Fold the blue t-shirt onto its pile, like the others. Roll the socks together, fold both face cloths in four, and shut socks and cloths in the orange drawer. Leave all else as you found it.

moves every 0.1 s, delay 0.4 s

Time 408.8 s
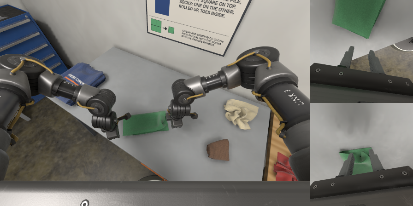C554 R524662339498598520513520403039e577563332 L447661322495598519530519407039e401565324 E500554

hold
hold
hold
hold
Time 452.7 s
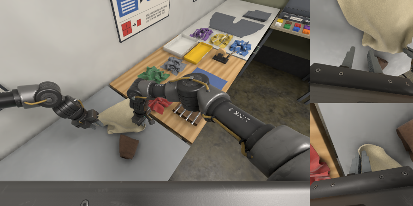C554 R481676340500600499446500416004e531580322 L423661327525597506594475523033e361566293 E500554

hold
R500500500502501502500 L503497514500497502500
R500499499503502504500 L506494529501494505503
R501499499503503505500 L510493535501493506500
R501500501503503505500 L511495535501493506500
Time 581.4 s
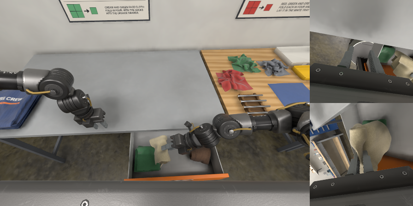C554 R508656298427568495568573505010e620591304 L434646320514599501599486507039e371551307 E500554

R486502499
hold
hold
hold
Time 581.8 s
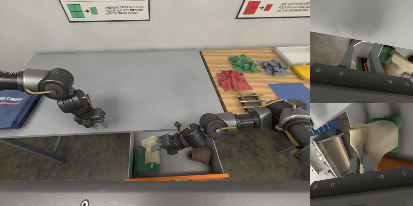C554 R497656297426567495567574505010e609594310 L434647320514599501599486506039e371551307 E500554

R500500500
hold
hold
hold
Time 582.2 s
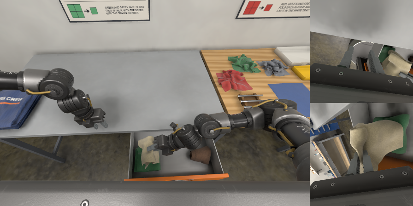C554 R493657297426568495567574504010e605596311 L434647320514599500599486506039e371551307 E500554

hold
hold
hold
hold
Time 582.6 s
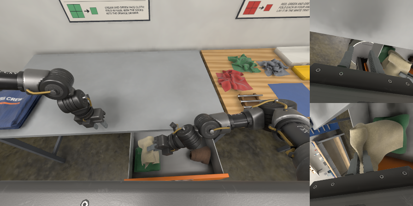C554 R493657297426568495567574504010e605596311 L434647320514599501599486507039e371551307 E500554

hold
hold
hold
hold
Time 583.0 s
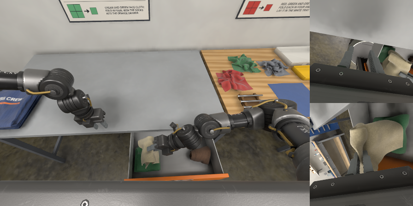C554 R493657297426567495567574504010e605596311 L434647320514599501599486507039e371551307 E500554

hold
hold
R503490500
R506481500
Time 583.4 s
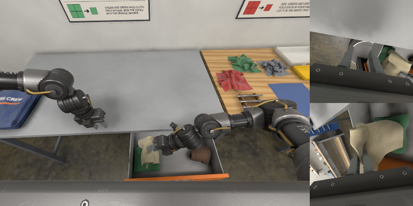C554 R493657297426568495567574504010e605596311 L434647320514599501599486507039e371551307 E500554

R508481501
R510485500500500500500
R513489501500500499500
R515492501
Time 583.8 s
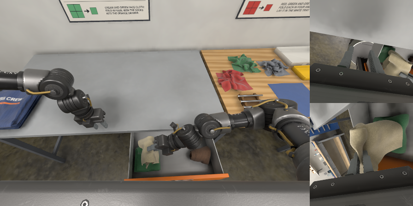C554 R493655297426567495567574505010e606595311 L434647320514599500599486507039e371551307 E500554

R516495501500500499500
R515497500
R511500500
R507504500
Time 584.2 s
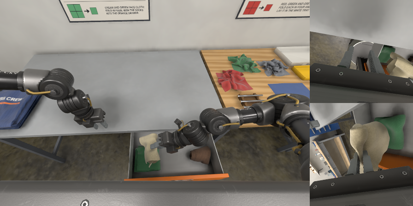C554 R497649297427568495568573504010e610589312 L434647320514599500599486507039e371551307 E500554

R505509500
R504512500e502503497
R503513500e501504497
R504513501e502507494
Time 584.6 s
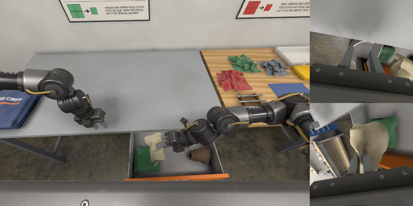C554 R504647297428569495569572505010e616587310 L434647320514599501599486506039e371551307 E500554

R505513500
R506513500
R506513500
R506513500
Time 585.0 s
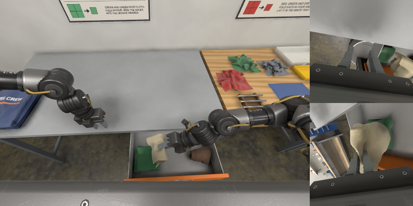C554 R506652298428569495569572505010e617588308 L434646320514599501599486507039e371551307 E500554

R506514500
R505513500
R505513500
R506513500
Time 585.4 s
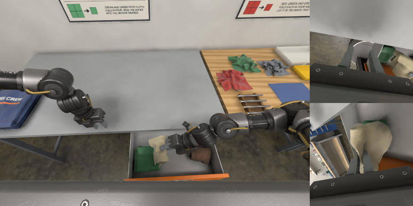C554 R508658298428569495569572505010e619591305 L434646320514599501599486507039e371551307 E500554

R504508500
hold
hold
hold
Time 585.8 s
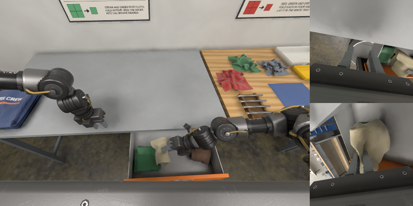C554 R510663298428569495569572505010e620594302 L434646320514599501599486507039e371551307 E500554

hold
hold
hold
hold
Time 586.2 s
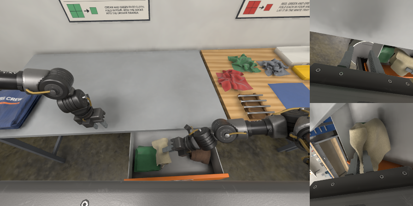C554 R511666298428569495569572505010e620594301 L434646320514599501599486507039e371551307 E500554

hold
hold
hold
hold
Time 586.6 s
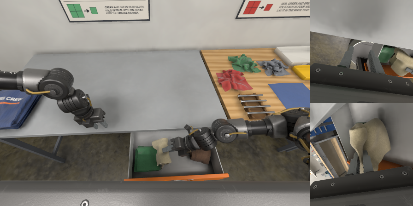C554 R511666298428569495569572505010e620594301 L434646320514599501599486507039e371551307 E500554

hold
hold
R504503500
R509507501
